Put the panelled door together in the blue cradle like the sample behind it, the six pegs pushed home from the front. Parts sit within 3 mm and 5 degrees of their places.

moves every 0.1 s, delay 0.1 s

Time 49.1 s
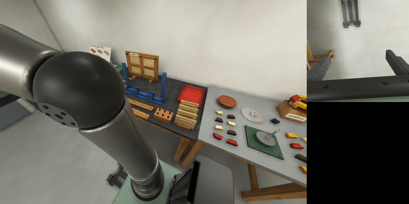C544 R389573302500600500455500411110e477522281 E437544

hold
B501500498
B503500492
B505500485
B508500477
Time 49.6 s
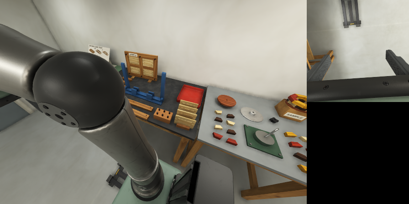C544 R389573302500600500455500411110e477522281 E437544

B512500470
B515501463
B518501457
B520502450
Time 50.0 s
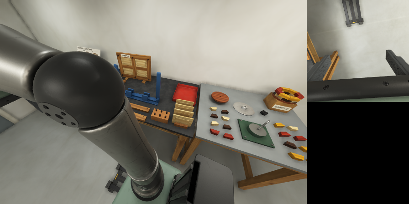C544 R389573302500600500455500411110e478522280 E437544

B523504444
B526504439
B528506435
B530508430
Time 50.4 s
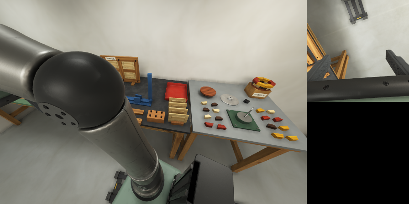C544 R389573302500600500455500411110e477522281 E437544

B531510427
B532513424
B533515422
B533518420
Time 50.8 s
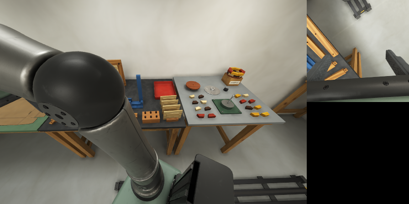C544 R389573302500600500455500411110e477522281 E437544

B533521419
B532523419
B530524419
B527525420
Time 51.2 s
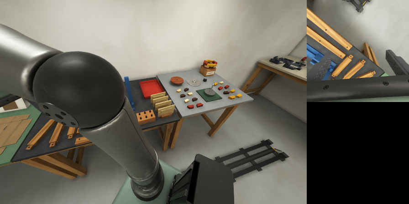C544 R389573302500600500455500411110e477522281 E437544

B524526423
B522526425
B520526428
B517525432
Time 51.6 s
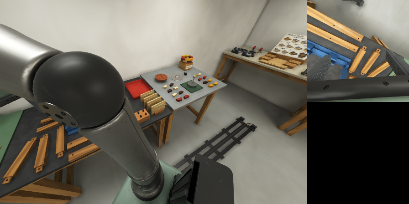C544 R389573302500600500455500411110e479522281 E437544

B513524437
B510522442
B509520448
B508517453
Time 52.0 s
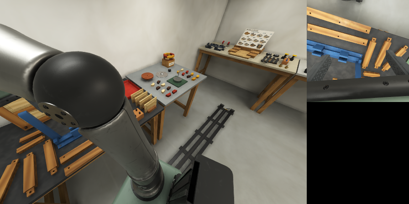C544 R389573302500600500455500411110e477522281 E437544

B506515460
B503513467
B502510474
B502507480
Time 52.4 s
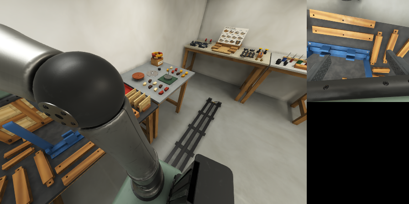C544 R389573302500600500455500411110e477522281 E437544

B501504488
hold
hold
hold
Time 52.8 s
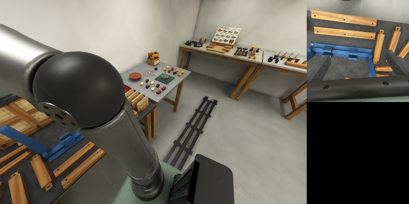C544 R389573302500600500455500411110e477522281 E437544

hold
E502500
E517501
E545502
E579504
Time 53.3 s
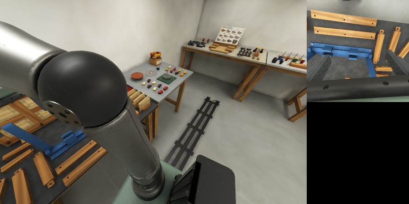C545 R395573309500600500449500414110e481522283 E441544

E608506
E627507
E632507
E623507
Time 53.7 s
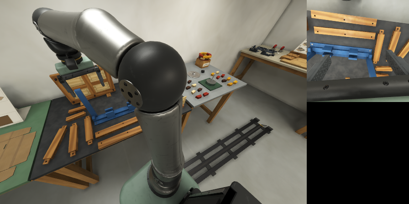C546 R446572352500600500413500450110e508522286 E470546

E599505
E564503
hold
hold
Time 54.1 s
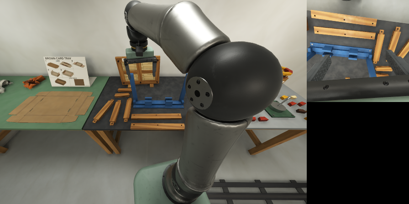C547 R490572363500600500402500483110e526521281 E490547

hold
hold
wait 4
R499502500500500501500
R497505501501499502500
